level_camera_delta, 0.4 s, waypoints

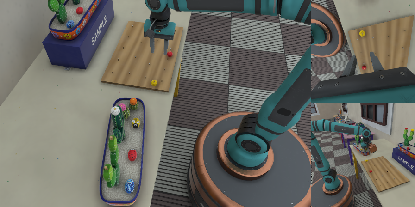R 13 668 807, -1 100 -1, -98 -1 19, 40. Camera 1583, 0 78 62, 100 0 0

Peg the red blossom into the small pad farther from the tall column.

R549573626501501499500
